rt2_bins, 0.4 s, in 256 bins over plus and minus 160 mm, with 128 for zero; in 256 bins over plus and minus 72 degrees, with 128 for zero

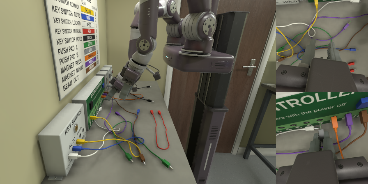R 455 57 65, 58 -1 -82, -2 -100 0, 11. L 352 261 167, 36 -10 -93, -26 -96 1, 31. Base. Camera 309 877 419, -2 -93 -36, -100 1 4

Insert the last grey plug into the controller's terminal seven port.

0 139 128 127 128 128 128 255 128 128 128 128 128 128 171 128 128 128
